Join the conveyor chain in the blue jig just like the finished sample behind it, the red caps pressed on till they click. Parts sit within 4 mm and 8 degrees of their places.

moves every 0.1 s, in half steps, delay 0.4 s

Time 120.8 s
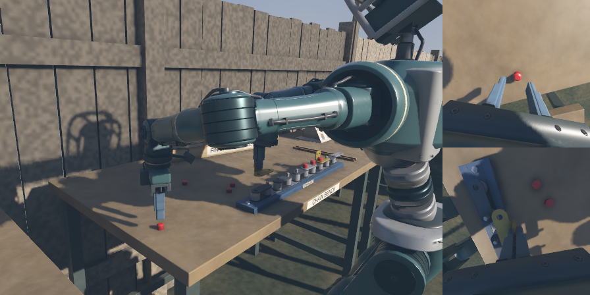C514 R533578505500600499425501566003e589519556 L462591437500600500532500405040e505519379

R506512495 L500520500501500501460
R501514499
R500516500 L500502500500500500500
R500518500
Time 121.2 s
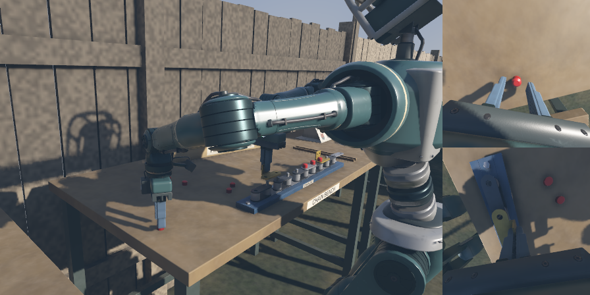C514 R539580500499600499425500566003e590520556 L462599437500600500532500405040e504521380

R500518500
R500512500
hold
hold
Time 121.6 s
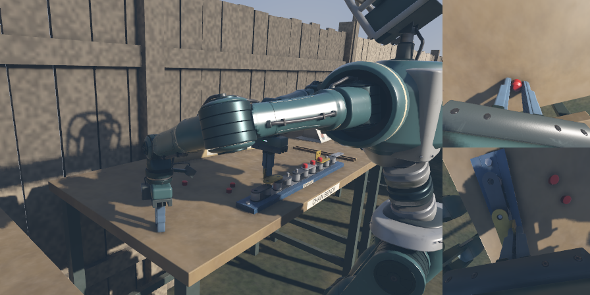C514 R540583500499600499425500566003e590522556 L462601437500600500532500405018e504521380

R500500500
hold
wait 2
R500500500500500500519
hold
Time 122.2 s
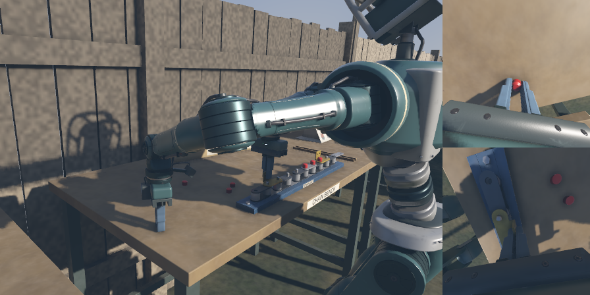C514 R540585500499600499425500566003e590523556 L462600437500600500532500405018e504521380

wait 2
L500498500
L504478502500504500500
L511452506500508500500
L535438525500524500500
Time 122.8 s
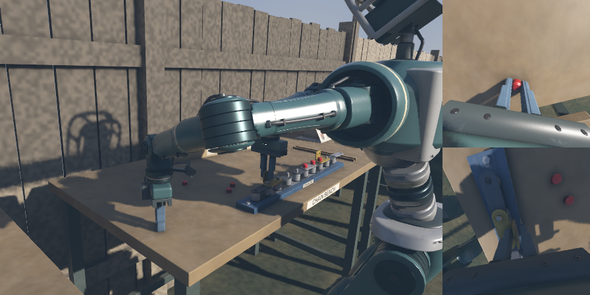C514 R540585500499600499425500566022e590523556 L462600437500600500532500405018e504521380

R500496500 L565436546500544500500
R500480500 L582450556500558500500
R501458501 L589466560499562499500
R516450518500502500500 L591480563499562499500
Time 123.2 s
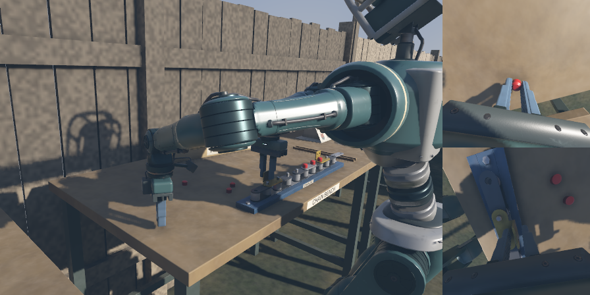C514 R540585500499600499425500566022e590523556 L464595438500600500529500404018e505520379

R532452539500506500518 L593488565500564500500
R552466561501512499500 L591492563500564500500e476494548
R565474576501516499500 L591492563501564499500e475494557
R572482584500516500500 L588490563501562499500
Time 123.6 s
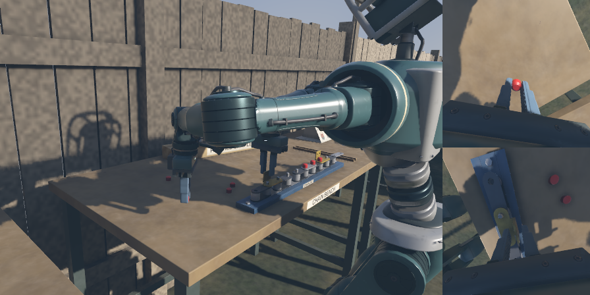C514 R540580500499600499425500566022e590520556 L480584449499600500490500401018e504518379

R573484585500516500500 L590492562499562499500
R572486581500516497500 L590494562499562499500
R568488579500516497500 L590492562501562499500
R556490566500514497500 L590492562501562499500
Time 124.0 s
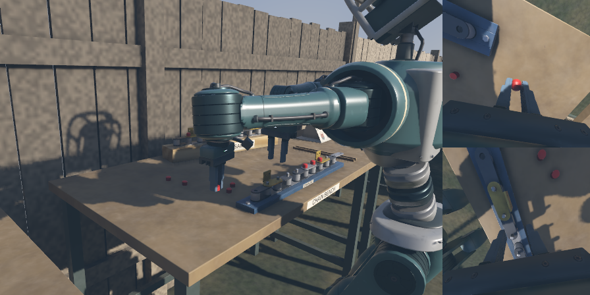C514 R550572512499600500431500572040e602516567 L500582464499600500444500417018e499518390

R544492549501510499500 L587492562500560500500
R525496528501506499500 L573494552500552500500e500496591
L554494540501538499500e506490570
R500500500 L531498523501522499500e504498537
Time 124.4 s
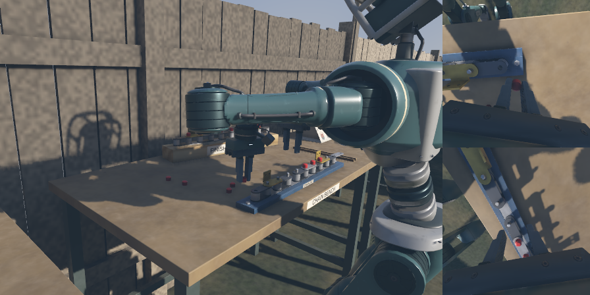C514 R566569531499600500440500580040e625514578 L520580478500600500412500453018e494519408

Le501502510
hold
hold
L501506499
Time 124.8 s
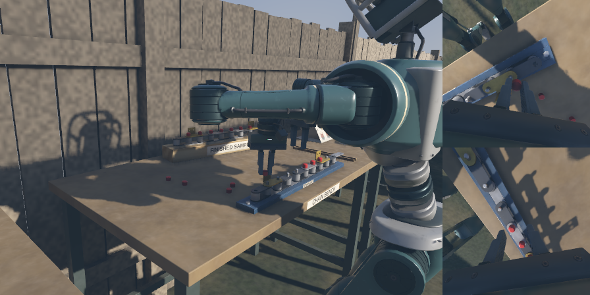C514 R572568538500600500444500583040e634514580 L536579490499600500400499490018e494518428

L501514499
L501520499
L499524499
L499522499
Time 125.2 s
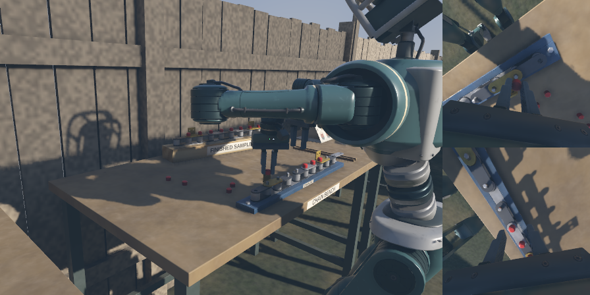C514 R572568538500600500444500583040e634514580 L537579491500600500400500494018e494518430

L500518500
L500518500
L500516500
L500510500
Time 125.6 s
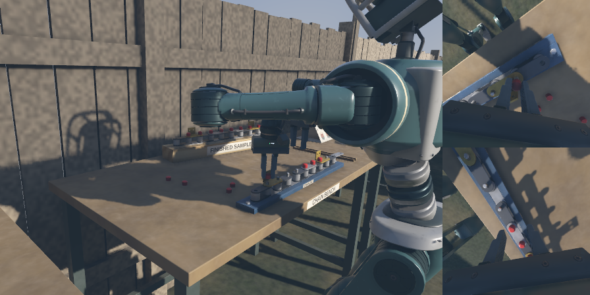C514 R572568538500600500444500583040e634514580 L538583490500600500400500494018e495520430

hold
hold
L500502500499500499510
L500502500499500499507
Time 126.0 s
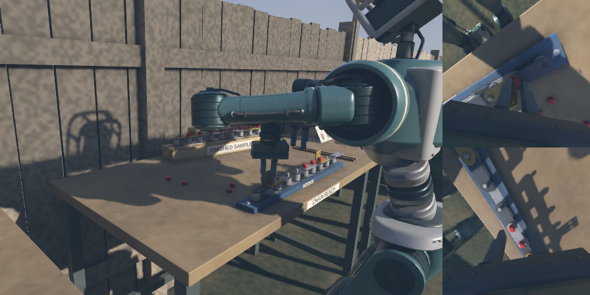C514 R572568538500600500444500583040e634514580 L538587490500600500400500494018e495522430

hold
hold
hold
hold
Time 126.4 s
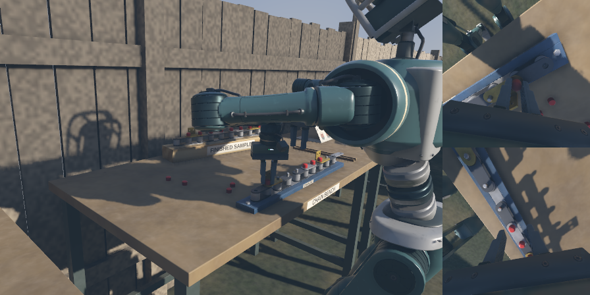C514 R572568538500600500444500583040e634514580 L537587490500600500400500493025e495523430

L500498500
L500496500
L500492500
L500486500
L499484501
L499484501501500501500
L500488500501500501475
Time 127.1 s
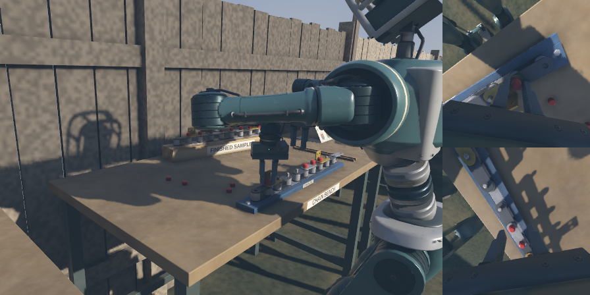C514 R572568538500600500444500583040e634514580 L538586490500600500400500494025e495522430

hold
hold
hold
hold
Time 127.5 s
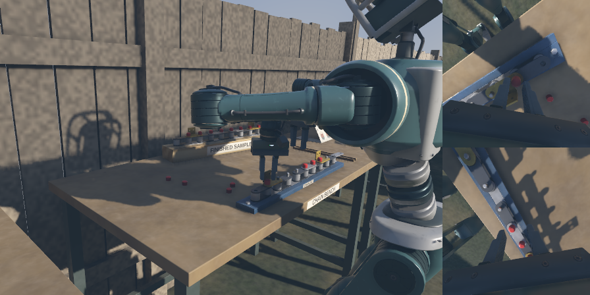C514 R572568538500600500444500583040e634514580 L537583491500600500400500494025e495521430

hold
hold
hold
L500504500
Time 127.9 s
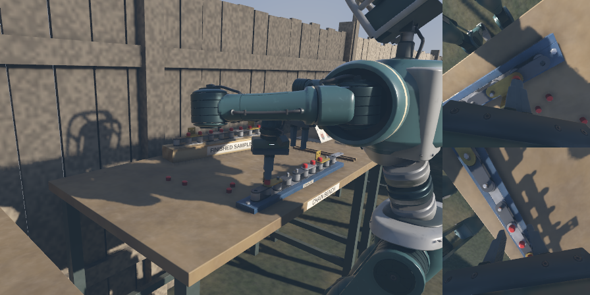C514 R572568538500600500444500583040e634514580 L538583490500600500400500493000e495521430

L500508500
L500512500
L500518500
L500526500
R499502501 L500532500
L500534500
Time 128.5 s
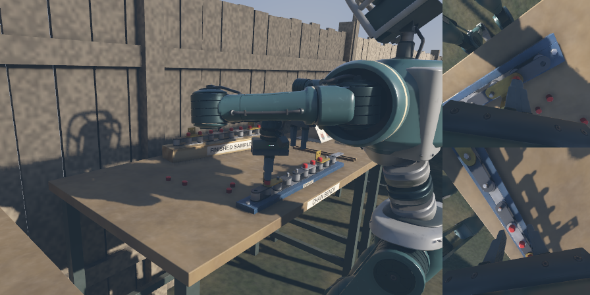C514 R572568538500600500444500583040e634514580 L537584490500600500400500494000e495521430

hold
R486500499500502500500 L500524500
R466498492500508500500 L500506500
R441502485500514500500 L493488495499494499500
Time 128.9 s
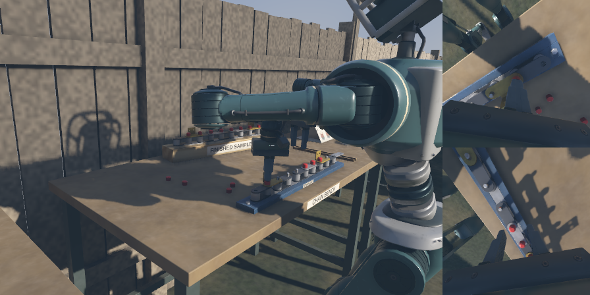C514 R572568537500600500444500583040e634514580 L537584491499600501400499494000e495521430

R422512476500518500500 L482472486500484500500
R410522468500522500500 L468464473500468500540
R403528466501524501500 L453466459500450500500
R400532469501524501500 L443472451500442500500
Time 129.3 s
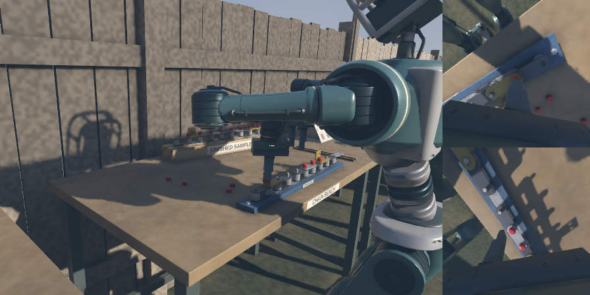C514 R569568537500600500447500585040e631514580 L538584491499600500400499494000e495521430

R400534469501524501500 L442476447500438500500
R401536467501526501500 L439478447500438500500
R403536469501524501500 L441480448500438500500
R407540470500524503500 L441480451500438500500
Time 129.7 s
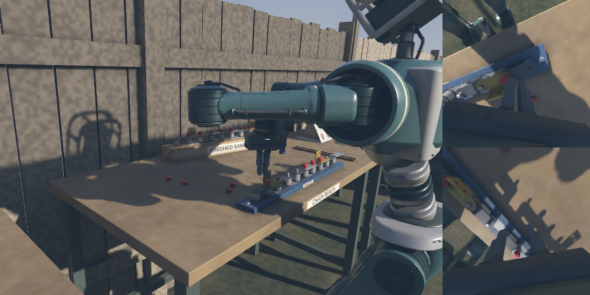C514 R547573529500600500463500593040e607517570 L529576483500600500406500465016e494517416

R410544471500522503500 L441480451500440500500
R425544476501518501500 L449484455499446501500
R449542484501512501500 L460488464499458501500
R469532493500508503500 L474492477500472500500
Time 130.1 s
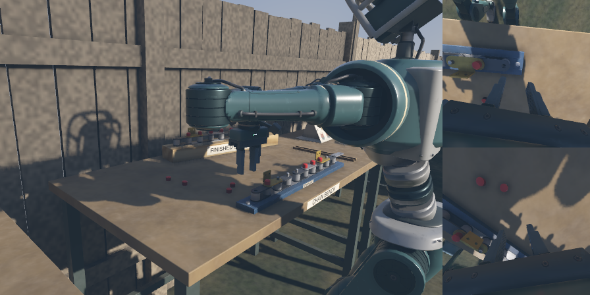C514 R526580522501600500481500598040e590522556 L516572472500600501433500425040e496515398

R489516499 L489496491
hold
hold
hold
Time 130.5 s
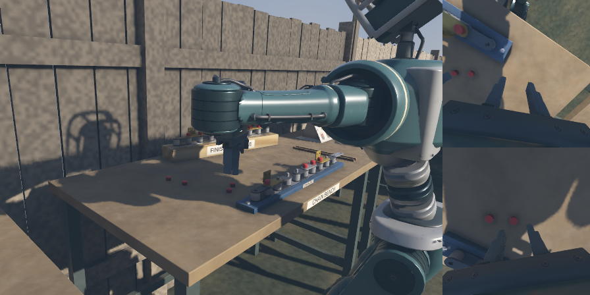C514 R512589517501600500492500600040e582526544 L507568463500600500463500407040e499515389

R504512496
R507522493
R507534496
R504536499
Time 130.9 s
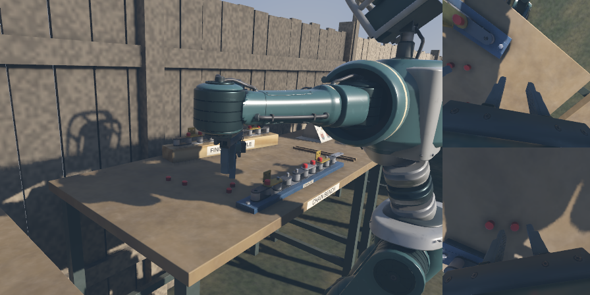C514 R511591517500600500494500600040e581527543 L505568462500600501468500405040e500515387

R501530499
R500520500
R500510500
hold
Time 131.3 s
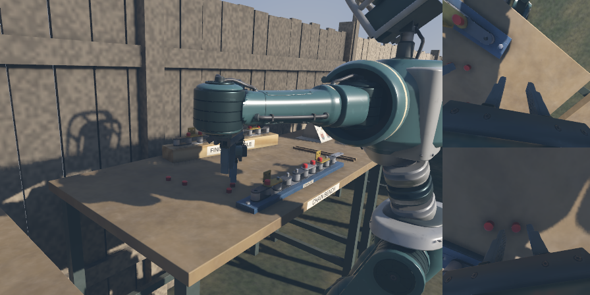C514 R512595517500600500494500600040e582529543 L505568462500600500467500405040e500515387

hold
R500500500500500500460
hold
hold
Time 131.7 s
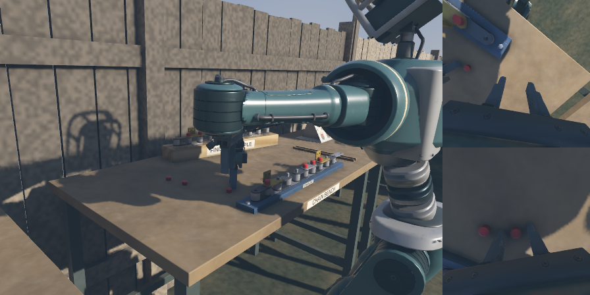C514 R512600517500600500494500600040e582531542 L505568462500600500467500405040e500515387

hold
hold
hold
hold
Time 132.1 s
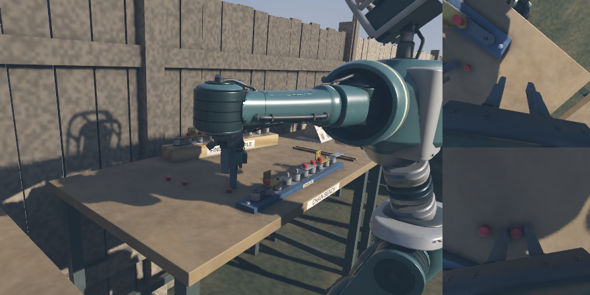C514 R512600516500600500494500600022e582531542 L505568462500600500467500406040e500515387

hold
R500474500
R501444501
R512418508
R532408517 L498500504
R562426533 L488498519500496500500
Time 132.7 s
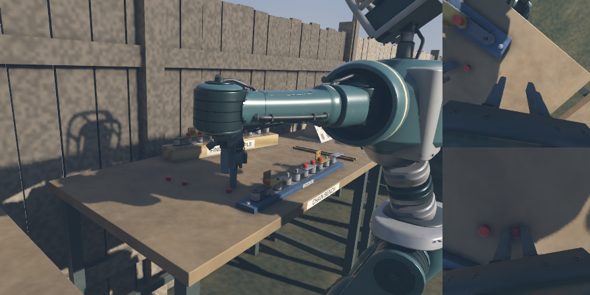C514 R512600516500600500494500600018e582531542 L505568462500600500467500406040e500515387

R588456548 L475498538500492500500
R600480558 L461508561499488499500
R604492560 L450520579500484500500
R606498559 L444530587500482500500e478498587
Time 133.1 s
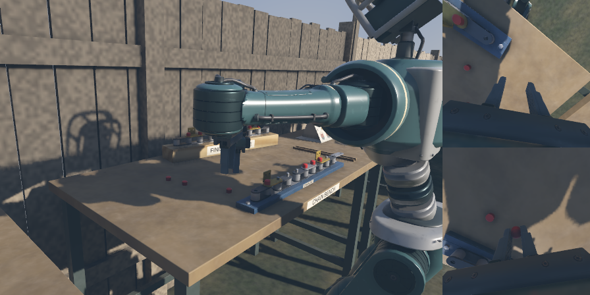C514 R517582519499600500494500600018e588521553 L505568463500600501468500405040e499515389

R606500556499500496500e600490558 L442532589500482500500e482498591
R607498557 L441532590501482501500e490506592
R606498559 L441536587501482501500
R606498559499500499500 L440536589501482501500
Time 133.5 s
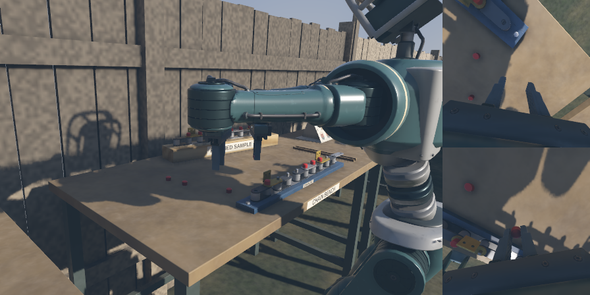C514 R536577530499600500494500600018e602519567 L497570475500600500476500403040e496516400

R606498559 L442540589500482500500
R604498557 L447542585500484500500
R606498559 L449546578501484501500
R604498557 L461544559500488503500
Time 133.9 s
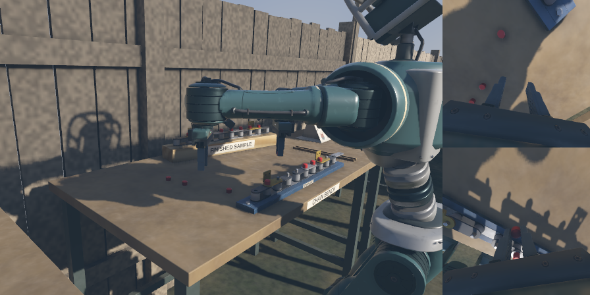C514 R562576545500600500494500600018e632518580 L482578496501600500491500400040e494518426

R604498557 L474540537500492503500
R602498557 L486524518501496501500
R595500552
R577508541500500500500
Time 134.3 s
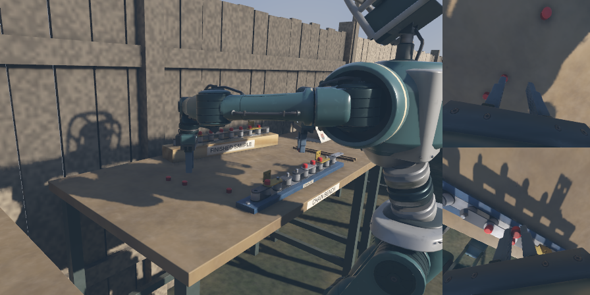C514 R585576558500600500494500600018e660517580 L471587514501600500504500400040e500524447

R553516530
R527514516
hold
hold
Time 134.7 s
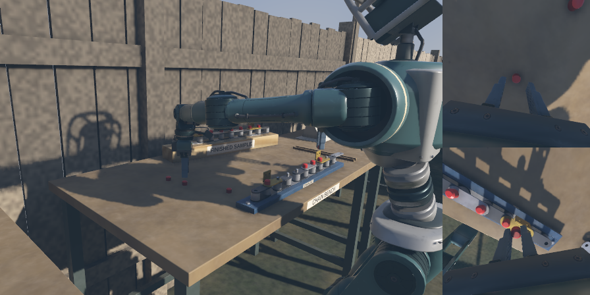C514 R604575569500600500494500600018e679517575 L468591517501600500506500400040e502525451

hold
R499506501 L497510500
R498516504 L496522498
R498522504 L497532500
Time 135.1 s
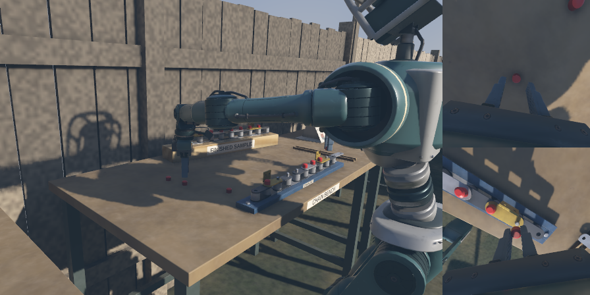C514 R612578573500600500494500600018e687517571 L468591517500600500506500400040e501525451

R500524503501500501500 L499536499
R499522501 L500530500
R500520500 L500520500500500500460
R500518500 L500510500
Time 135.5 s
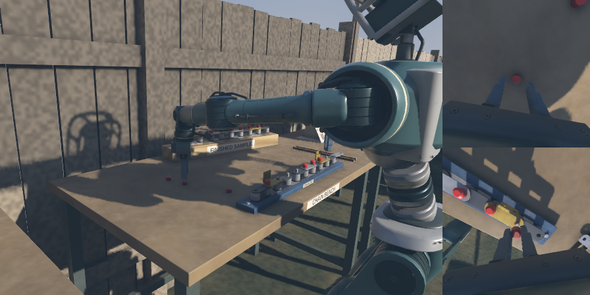C514 R611579573500600500494500600018e687517571 L468593517500600500506500400040e502527452

R500516500
hold
hold
R500502500
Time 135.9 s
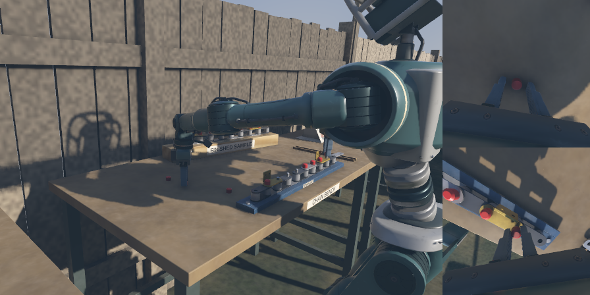C514 R611584573499600501494499600018e686518571 L467600517500600500506500400037e503530453

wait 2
R500502500500500500510 L504474499
R500502500500500500507 L514446498500496500500
L543430491500490500500
L573432486500486500500
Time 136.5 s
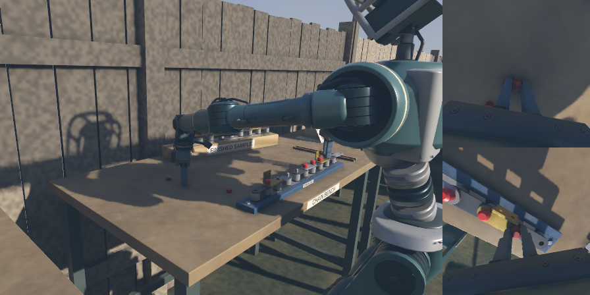C514 R611586573499600501494499600018e686518571 L467600517500600500506500400018e503530453

R500496500 L595444480500482500500
R500494500 L609458478499480499500
R500490500 L616472477499480499500
R500484500 L619480477499478499500
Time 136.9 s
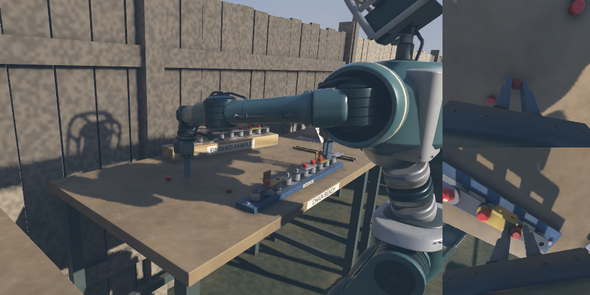C514 R611586573499600501494499600025e686518571 L472590516500600500510500400018e500525447

R500482500499500499500 L619486477499476499500
R500486500499500499475 L619486477500476497500
R499492501499500499500 L622486477501478499500e501488507
L619488477500478500500e504488520
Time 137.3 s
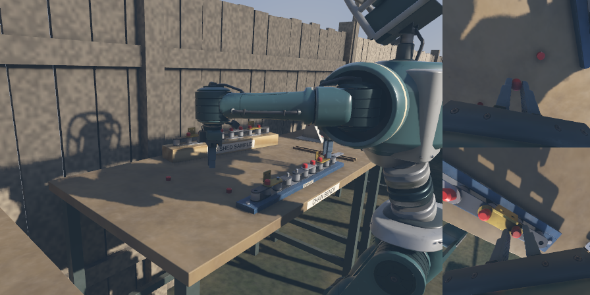C514 R611585573499600501494499600025e686518571 L495581512499600500523500403018e496520438

R500500500 L617490479499478499500
L613496480499478499500
R500506500 L586506482499484499500
R500510500 L559514488500488497500
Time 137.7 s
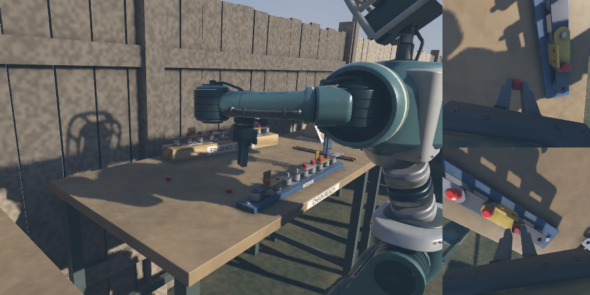C514 R611582573500600500494500600013e686518571 L521578507499600501540501408018e496518437

R500514500 L530512495
R500522500
R500530500
R500534500
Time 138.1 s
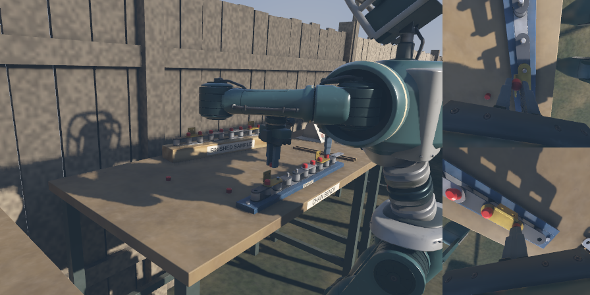C514 R611583573500600500494500600000e686518571 L544577503499600500553500415018e498518445

R501536499
R501532499
R501516499
R501498501
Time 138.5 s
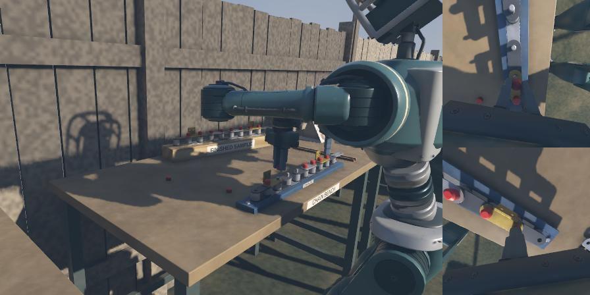C514 R611583573500600501494499600000e686518571 L548578502500600501555501417018e499519446

R509486516497494500500
R522478537499486501540
R539486562501476501540
R552498585501466501540
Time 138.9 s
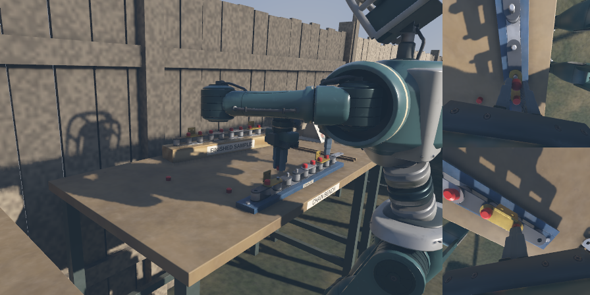C514 R611583573500600500494500600000e686518571 L548579502500600500555500417018e499519446

R558508595500462500538
R561510598500460500500
R559512597500462500500
R559514600500462500500
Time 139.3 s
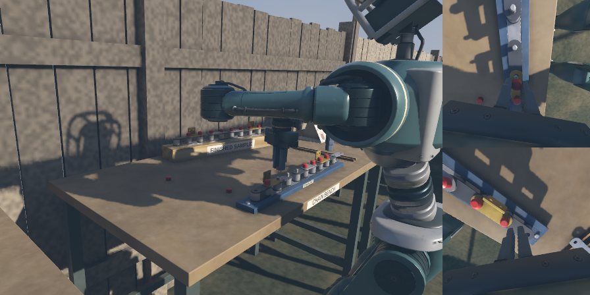C514 R616580581500600500483500599012e690517569 L548578502500600500555500417018e499519446

R559516597500462500500
R556518590501462499500
R543520572501470499500
R530522551501478499500
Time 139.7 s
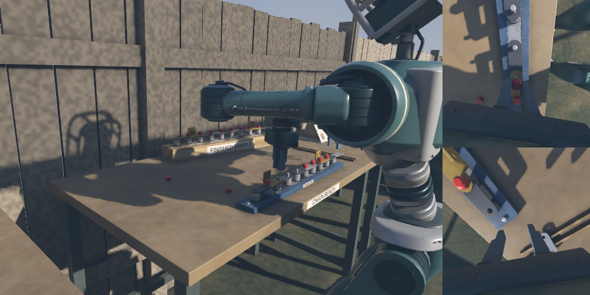C514 R629582603500600500456500590048e694516566 L548578502500600500555500417018e499519446

R515514526
hold
R500500500
hold
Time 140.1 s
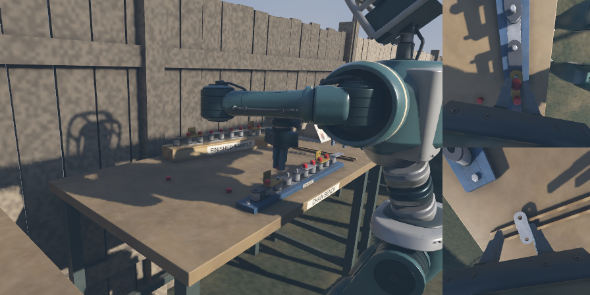C514 R641586622500600499435501576050e691517568 L548578502500600500555500417018e499519446

R499504501
R497512503500498500500 L500508500
R495522507 L499516499
R495534507 L499522499499500501500
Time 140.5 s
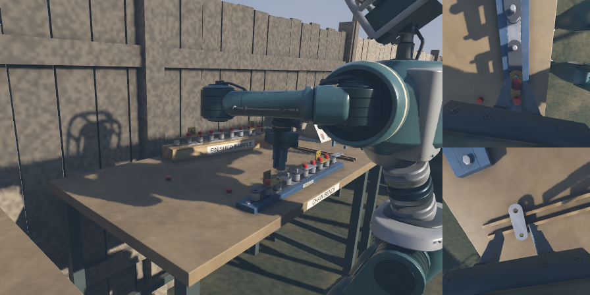C514 R643588625500600500431500572050e690518569 L548578502500600500555500417018e499519446

R497540503 L499522501
R500532500 L500520503
R500520500501500501460 L501520499
R500510500501500501460 L501518499
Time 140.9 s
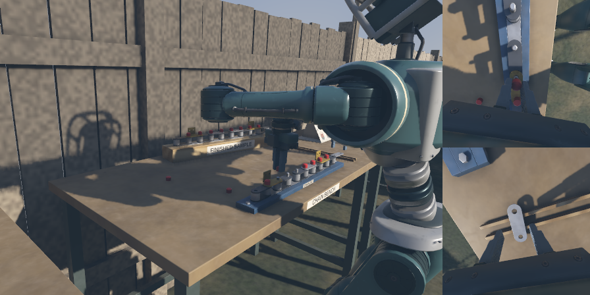C514 R642590626500600500430500572050e689518569 L548580502500600500555500417018e499520446

R500502500500500500460 L500516500
R501500499500500500460
R500500500500500500500
hold
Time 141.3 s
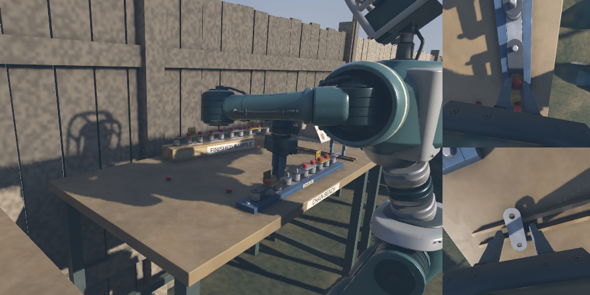C514 R642597626500600500430500572049e687520570 L548585502499600500555500417018e499523447

hold
hold
hold
L500502500500500500510
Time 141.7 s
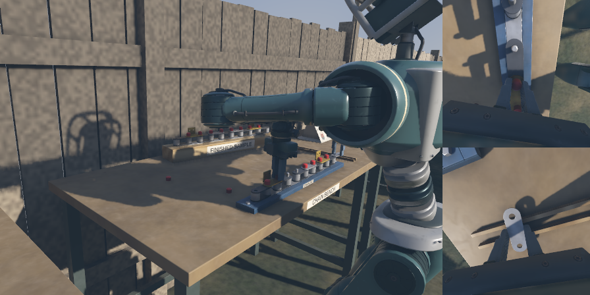C514 R642597626500600500430500572029e687520570 L548587502499600500555500417018e499524447

L500502500500500500507
L500500500
hold
hold
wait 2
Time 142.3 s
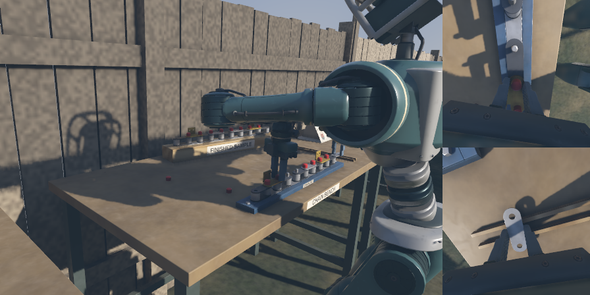C514 R642597626500600500430500572029e687520570 L548587502499600500555500417026e499524447

L500496500
L500492500
L500486500
L500484500
L500484500
L500488500501500499475
